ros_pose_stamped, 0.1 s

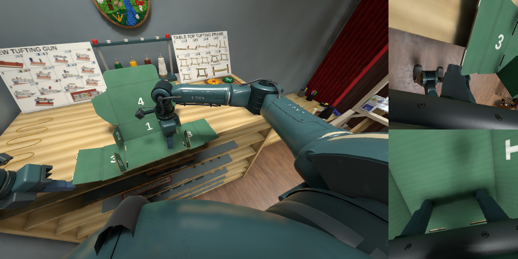R 476 -68 16, 0 9 -100, 100 1 0, 74. L 392 255 32, 19 -43 -89, 4 -90 44, 0. Base. Camera 102 -31 430, 65 -28 -71, -39 -92 0
right_pose: {position: {x: 0.4757, y: -0.0678, z: 0.0156}, orientation: {x: -0.702, y: -0.711, z: -0.030, w: 0.031}}
right_gripper: {position: 0.0744}
left_pose: {position: {x: 0.3925, y: 0.2555, z: 0.0316}, orientation: {x: 0.970, y: 0.041, z: 0.087, w: 0.223}}
left_gripper: {position: 0.0000}
base: {forward: 0.0000, left: 0.0000, turn_left: 0.000}

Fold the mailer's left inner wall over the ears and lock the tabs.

right_pose: {position: {x: 0.4758, y: -0.0678, z: 0.0066}, orientation: {x: -0.703, y: -0.710, z: -0.029, w: 0.037}}
right_gripper: {position: 0.0746}
left_pose: {position: {x: 0.3961, y: 0.2398, z: 0.0681}, orientation: {x: 0.981, y: 0.032, z: 0.087, w: 0.172}}
left_gripper: {position: 0.0120}
base: {forward: 0.0000, left: -0.0001, turn_left: 0.000}
